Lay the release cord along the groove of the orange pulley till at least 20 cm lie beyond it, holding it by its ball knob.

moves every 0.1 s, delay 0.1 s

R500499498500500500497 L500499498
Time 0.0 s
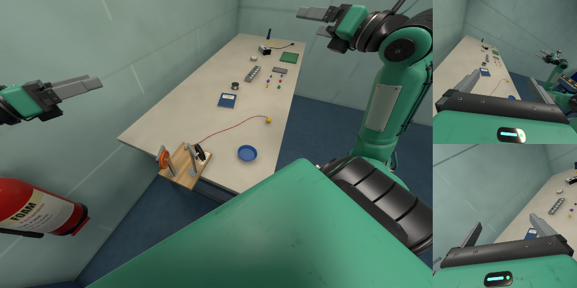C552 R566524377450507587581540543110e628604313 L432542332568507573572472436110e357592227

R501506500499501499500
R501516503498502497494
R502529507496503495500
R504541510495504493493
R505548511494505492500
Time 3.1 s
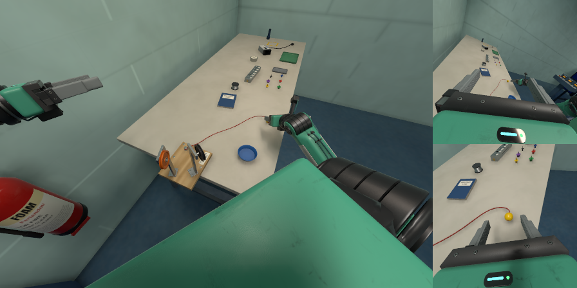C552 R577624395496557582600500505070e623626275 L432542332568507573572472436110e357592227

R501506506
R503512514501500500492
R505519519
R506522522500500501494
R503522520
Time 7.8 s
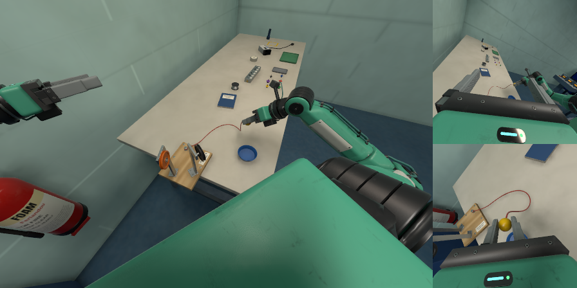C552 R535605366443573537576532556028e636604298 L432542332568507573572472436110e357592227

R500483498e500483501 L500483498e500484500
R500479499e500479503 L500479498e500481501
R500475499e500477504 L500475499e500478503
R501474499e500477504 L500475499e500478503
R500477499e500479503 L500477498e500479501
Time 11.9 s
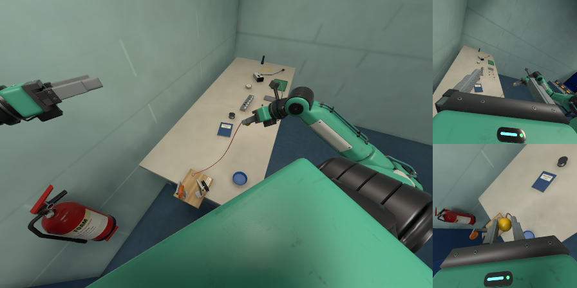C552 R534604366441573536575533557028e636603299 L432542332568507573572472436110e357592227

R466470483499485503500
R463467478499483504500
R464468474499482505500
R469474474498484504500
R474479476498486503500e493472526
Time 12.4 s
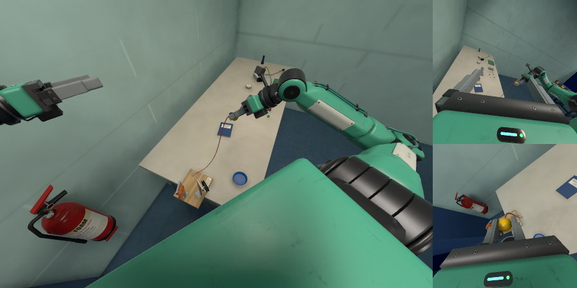C552 R517590357431570517556537574028e635586317 L432542332568507573572472436110e357592226

R475481475498486504500e481502525
R471482471498484504500e463533530
R468483468497482503500e453538534
R466486467497482503500
R466490465497482503500
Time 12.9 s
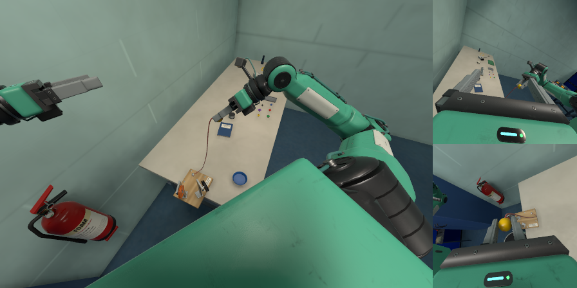C552 R501580343426566494531543585028e621590332 L432542332568507573572472436110e357592227

R466493461497482503500
R468496460496483502500
R468500458496483502500
R469504458496483502500
R470507456496483502500
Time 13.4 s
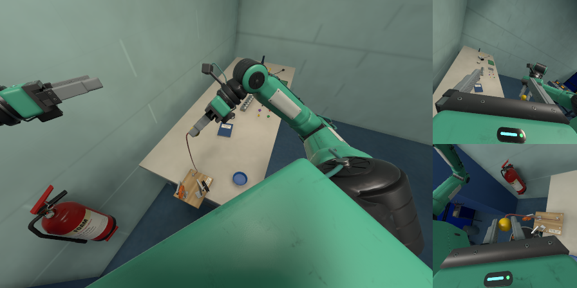C552 R483578323430562465500549587028e595601345 L432543332568507573572472436110e357592226

R472510456497483501500
R474513456497484501500
R476515456497486501500
R479517458497487500500
R483516464497489500500
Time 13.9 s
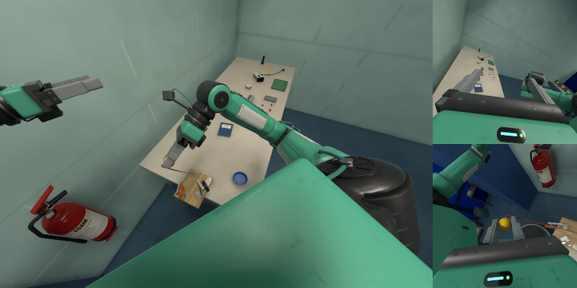C552 R468585300443558442474554580028e569611347 L432543332568507573572472436110e358592226

R488513473498491500500
R493508483499495501500
R498503492
hold
hold
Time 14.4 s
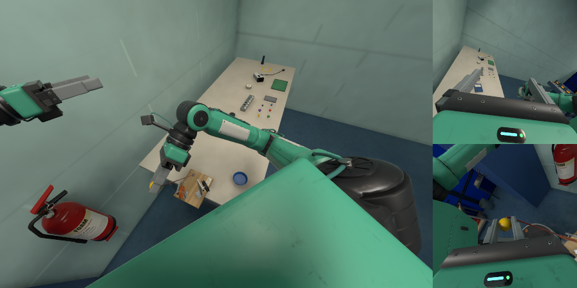C552 R461591287451556433463557574028e559617344 L432543332568507573571472436110e358592226

hold
hold
R498504491
R495509483
R495512478
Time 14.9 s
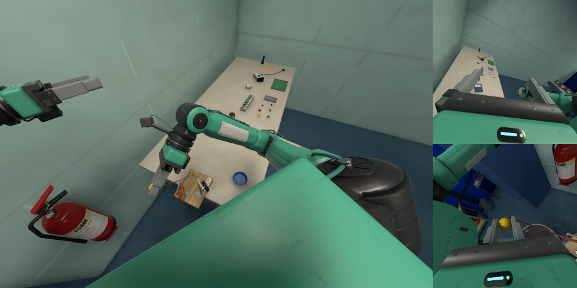C552 R461593285451556433463557574028e558618343 L432543332568507573572472436110e357592226

R496513478
R498514477
R500515477499499500500
R500515478
R499516478500500500500
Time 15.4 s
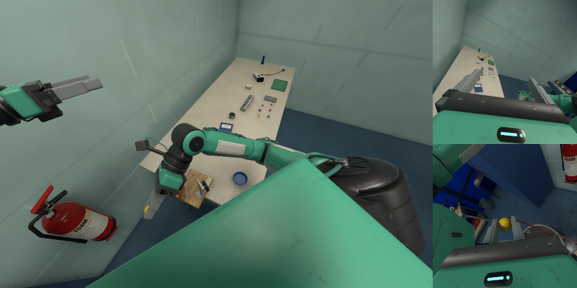C552 R458602272452555432463557573028e555625337 L432543332568507573571472436110e358592226

R500518478
R500520479
R499525480
R499532482500501501500e512518479
R499541483502504504500e523521473
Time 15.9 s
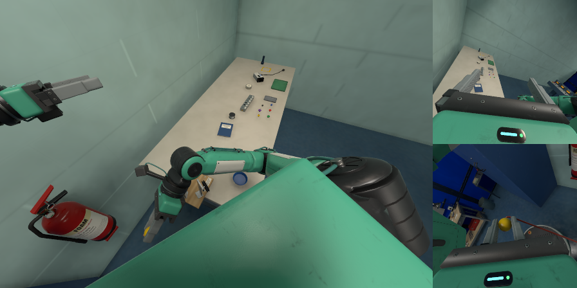C552 R457613263452556432463557573028e556630331 L432543332568507573571472436110e358592226

R500547483504507506500e531518472
R502550486504508506500e534506485
R503551489505508506500e532495500
R503552493505508506500e527490506
R503554495506509507500e523492504
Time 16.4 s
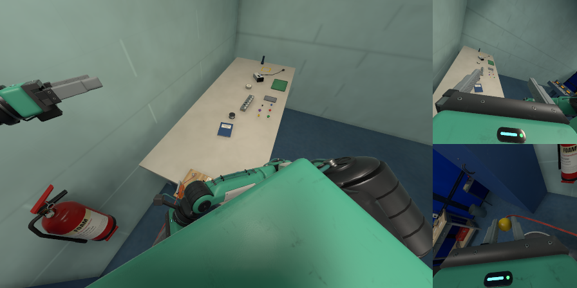C552 R457640255438554443467548581028e571636321 L432542332568507573572472436110e357592227

R502554498507509506500e518496500
R502553499507509506500e514500494
R501553500507509506500e512503489
R502553503507510505500e512508481
R501551507505513504500e518514465
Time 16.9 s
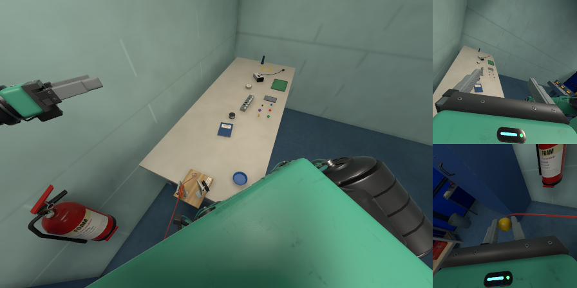C552 R457669255424552461477534591028e581635319 L432542332568507573571472436110e357592227

R501548511503516503500
R501544515501518502500
R502541519499519502500
R503539524499519502500
R504536529499520502500
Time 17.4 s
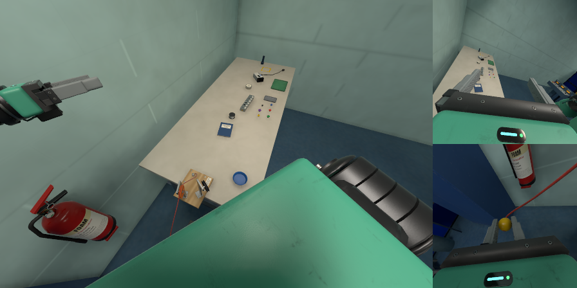C552 R458694263414549487503531595028e591643293 L432542332568507573571472436110e357592227

R504533533499520502500
R505531535499520502500
R504531539499520502500
R503530543499520502500
R502528546499520502500
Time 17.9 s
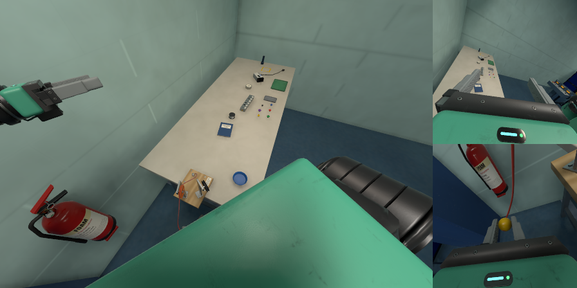C552 R460712281412546516534534588028e592647261 L432542332568507573571472436110e357592227

R501525546499518501500
R500520542500516501500
R500513537500514501500
R501507529500512501500
R501503521500509501500
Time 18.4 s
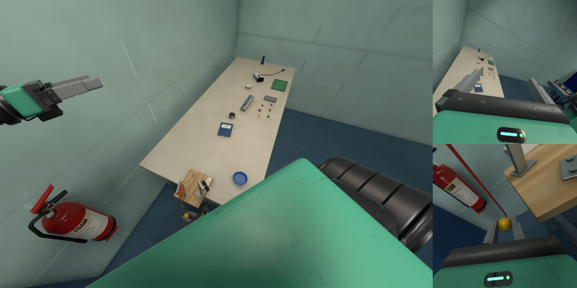C552 R460724302419543540556536574028e575649244 L432543332568507573571472436110e358592227

R501501511
hold
hold
hold
R501500500500501500526
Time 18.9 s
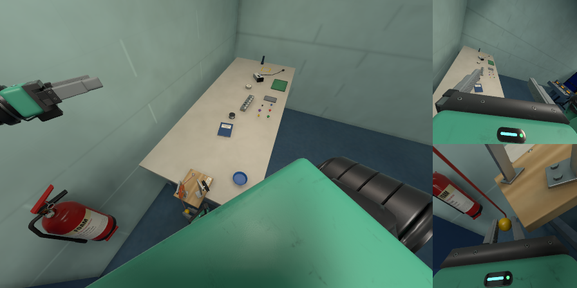C552 R460724306421543545560536571028e570649241 L432542332568507573572472436110e357592227

hold
hold
hold
R502498499500500500503
R508498496
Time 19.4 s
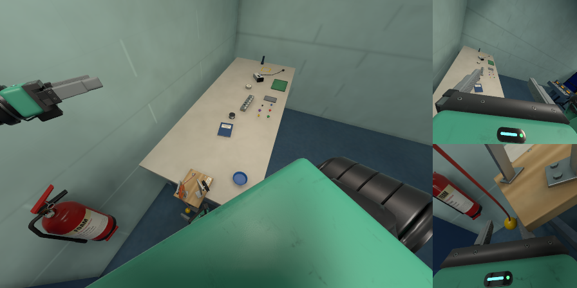C552 R461724306422543545561536571057e569649241 L432542332568507573571472436110e358592227

R516498491500500500506
R525496487
R530494484500500501505
R532492484
R533490485500500500500
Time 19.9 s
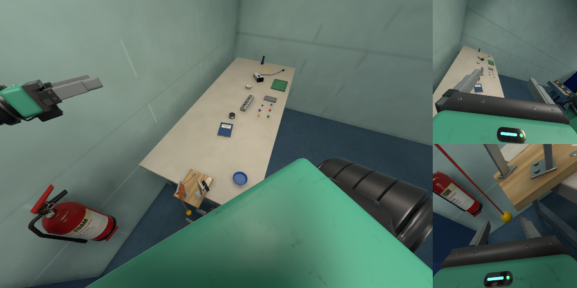C552 R472722300422543545561537571068e578646236 L432542332568507573571472436110e357592227

R532488486e531486490
R530488487
R524489489
R516492493
R508496496
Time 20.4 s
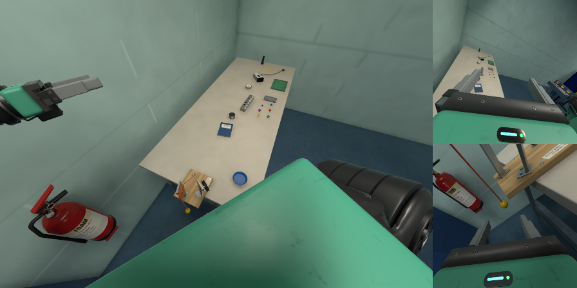C552 R486717293422543545561536571068e592639229 L432542332568507573571472436110e357592227

hold
hold
hold
R501499500
hold
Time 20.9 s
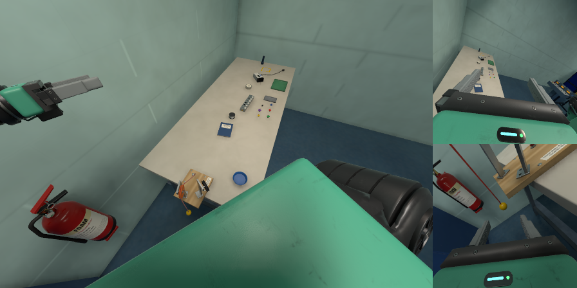C552 R487716293422543545561536571068e594638228 L432543332568507573571472436110e357592227

hold
R502500500
hold
hold
hold
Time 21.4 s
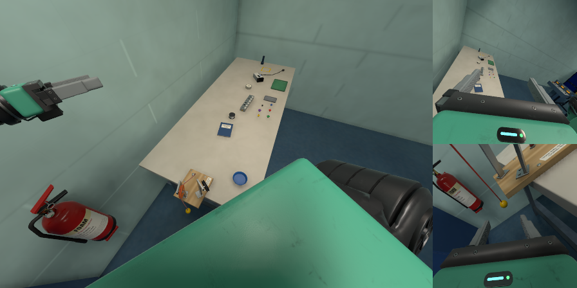C552 R488716293422543545561536571068e594638229 L432542332568507573571472436110e357592227

hold
hold
hold
hold
hold
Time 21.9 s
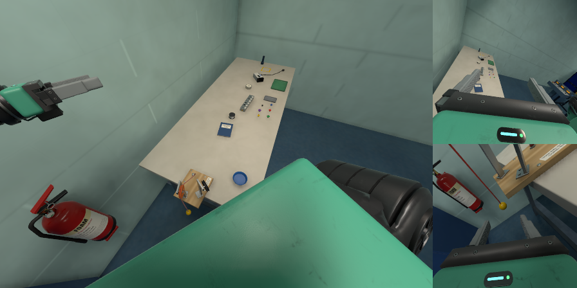C552 R488716293422543545561536571068e594638229 L432542332568507573571472436110e357592227

hold
hold
hold
hold
hold
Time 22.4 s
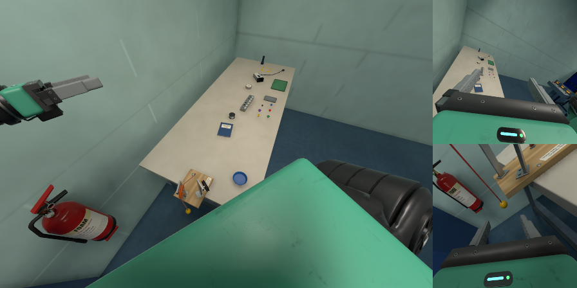C552 R488716293422543545561536571068e594638229 L432542332568507573571472436110e357592227

hold
hold
hold
hold
hold
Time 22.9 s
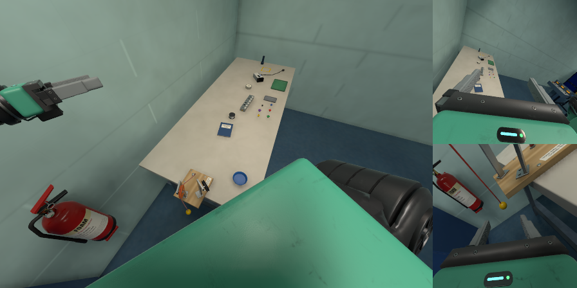C552 R488716293422543545561536571068e594638229 L432542332568507573571472436110e357592227

hold
hold
hold
hold
hold
hold
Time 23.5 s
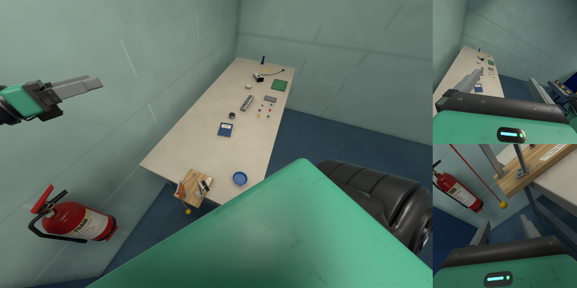C552 R488716293422543545561536571068e594638229 L432542332568507573571472436110e357592227

hold
hold
hold
hold
hold
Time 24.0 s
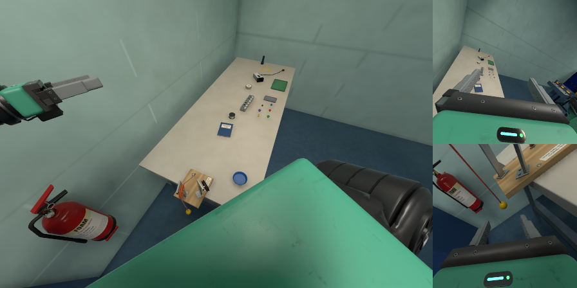C552 R488716293422543545561536571068e594638229 L432542332568507573571472436110e357592227

hold
hold
hold
hold
hold
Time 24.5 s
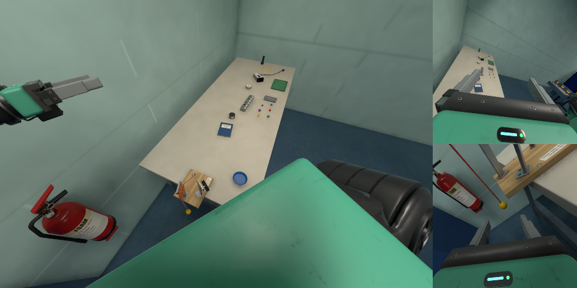C552 R488716293422543545561536571068e594638229 L432542332568507573571472436110e357592227

done
